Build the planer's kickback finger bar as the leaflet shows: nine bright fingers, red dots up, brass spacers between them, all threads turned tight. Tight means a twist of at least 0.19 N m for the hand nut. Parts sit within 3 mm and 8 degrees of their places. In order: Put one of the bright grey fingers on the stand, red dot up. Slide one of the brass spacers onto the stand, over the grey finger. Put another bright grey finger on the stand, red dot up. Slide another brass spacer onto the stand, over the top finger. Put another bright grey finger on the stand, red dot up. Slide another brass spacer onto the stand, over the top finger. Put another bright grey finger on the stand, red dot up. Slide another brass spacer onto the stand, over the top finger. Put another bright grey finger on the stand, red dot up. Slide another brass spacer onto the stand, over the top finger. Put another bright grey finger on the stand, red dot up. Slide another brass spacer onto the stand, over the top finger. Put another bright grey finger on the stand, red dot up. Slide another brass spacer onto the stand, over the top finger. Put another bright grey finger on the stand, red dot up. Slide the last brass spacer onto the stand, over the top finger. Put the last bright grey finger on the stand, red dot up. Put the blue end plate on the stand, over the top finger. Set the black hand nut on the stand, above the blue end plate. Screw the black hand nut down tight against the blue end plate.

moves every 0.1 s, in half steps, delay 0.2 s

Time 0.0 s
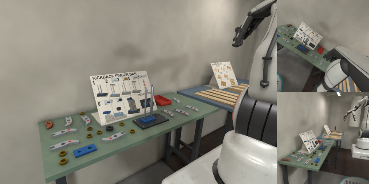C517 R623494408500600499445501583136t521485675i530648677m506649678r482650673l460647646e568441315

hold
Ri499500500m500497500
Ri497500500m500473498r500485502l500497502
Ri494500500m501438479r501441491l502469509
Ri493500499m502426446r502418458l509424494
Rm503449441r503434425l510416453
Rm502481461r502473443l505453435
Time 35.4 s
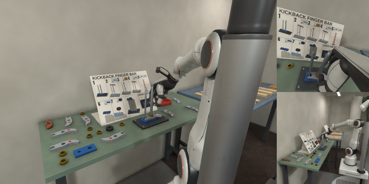C517 R525579455471595489476504597026t524533655i523599656m509562604r486556590l469556582e551501330

R512380508498504499500
R532400518497512501500r500501502l500500501
R561454534497524501500
R587520551497534501500r500500501
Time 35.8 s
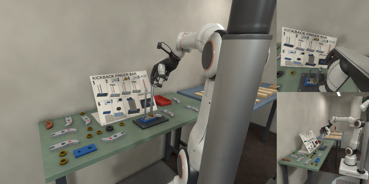C517 R526552456471595489477504597025t524534655i523599656m509562605r486557593l470556584e551501329

R599558559497540501500
R601566559499542502500
R601566557500542500500
R601566557501544498500
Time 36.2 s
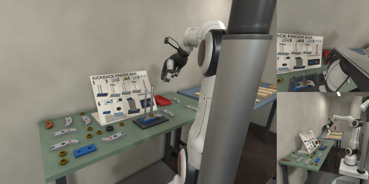C517 R542551466468595495500506600025t524534655i523599656m509562605r486557594l470556585e550500334

R600566557501544496500
R600566557503544497500
R600564557503542499500
R602564555501542498500
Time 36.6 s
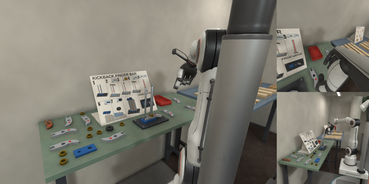C517 R563565478467594504531507595025t524534655i523599656m509562605r486557594l470556585e552500343

R598564556501542496500
R594568553503542497500
R577576543503536497500
R559588533503526497500
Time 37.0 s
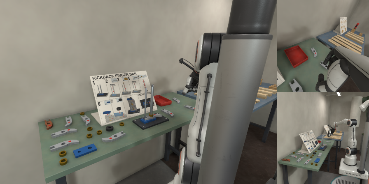C517 R585579491469594513558507581025t524534655i523599656m509562605r486557594l470556585e556501356

R532578518503516497500
R515560507501508496500
R502530501
R501510498
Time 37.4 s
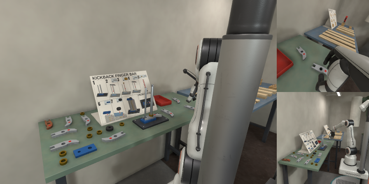C517 R598596499473594519572507569025t524534655i523600656m509562605r486557594l470556585e561504367

hold
hold
hold
hold
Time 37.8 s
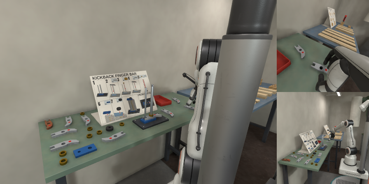C517 R599600499474594520573506568025t524534655i523600656m509562605r486557594l470556585e561504369

hold
R499498497
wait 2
R505512516
R511528531
R511542526
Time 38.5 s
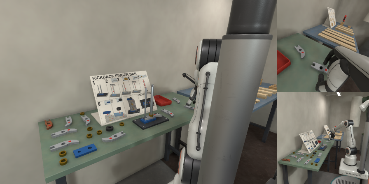C517 R599600500474594520573505568025t524534655i523600656m509562605r486557594l470556585e561504368

R506544514
R503538503
R501526498
R499512497
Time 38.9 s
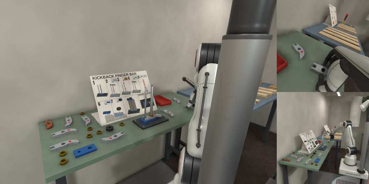C517 R601609505474595520573506568025t524534655i523600656m509562605r486557594l470556585e564507376

R499506497i500500501
Ri500501502
hold
Rt500504500i499499502
Rt501506500i500496501
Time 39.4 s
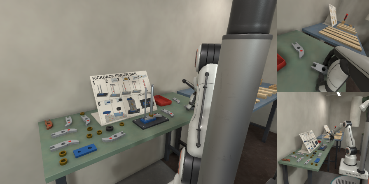C517 R601611505475594521573505568024t524534655i524598655m509562605r486557594l470556585e564507377

R497506497
Rt500503500i500496501
Rt499497500i500496501
Ri500496501
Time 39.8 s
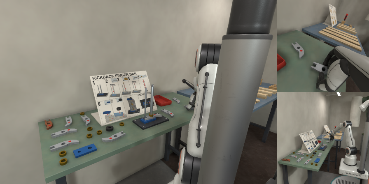C517 R601611505475594521573505568017t524539655i524595656m509562605r486557594l470556585e564507377

Rt500501499i500498500l501500499
Rt501510497i501493497m500500496r500501496l501500497
Rt502517494i503487494m500499495r500500496l501500496
Rt502517494i503485494m500500495r500500496l501500496
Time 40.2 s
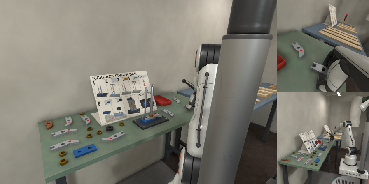C517 R601611505475594521573505568017t524538654i525591655m509562605r486557594l470556584e564507377

R497500497t502518494i503484493m500500495r500500496l501501496
R496490499m500500496r500500496
R498476499i502483493m500500496r500501496l500501497
R499456497500498500500t501514495i502484493m500500496r500501496l500501497
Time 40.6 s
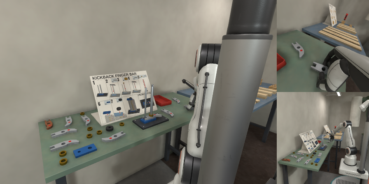C517 R601611505475595521573505568013t524541654i525591655m509562598r486557588l470557579e564507377

R494440494500496500500t501516494i503483492m500500496r500501496l500501497
R478420485500488500500m500500496r499501496l500501497
R460406475500480500500m500501497l500501497
R437404461500468500500m500502498r499502498
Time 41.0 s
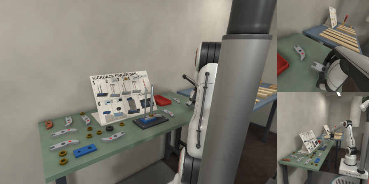C517 R599601504474594520572505569013t524541654i525591656m509562593r486558583l470558575e563506374

R419416451499458502500
R410416446499454502500
R410420446499454502500m500501499r500502499
R408420446499452502500
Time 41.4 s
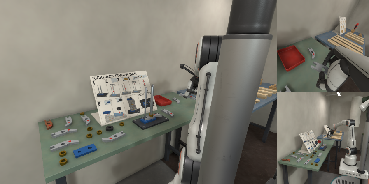C517 R585582495470595513552505585014t524542654i525591656m509564590r486560580l469559573e558502361

R406418445497452501500
R408418446497452503500
R410422446497452503500
R410422446499452504500
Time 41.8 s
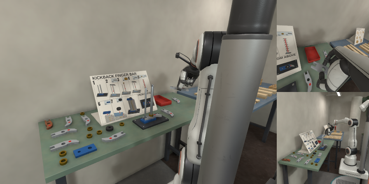C517 R565565483469595503521504598014t524542654i525591656m509564589r486561580l469559572e554500350

R406420445499452504500
R402424444497450503500
R403430442497448501500
R406446445497446501500
